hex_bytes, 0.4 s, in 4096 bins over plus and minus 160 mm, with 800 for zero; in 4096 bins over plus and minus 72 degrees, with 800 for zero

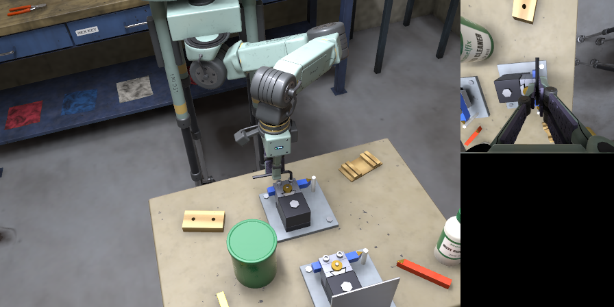R 22 783 674, -1 100 0, -14 0 99, 4. Base. Camera 903, -8 72 68, 99 11 0

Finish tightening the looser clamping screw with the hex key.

7D989B8057F2807A35FF0800800800
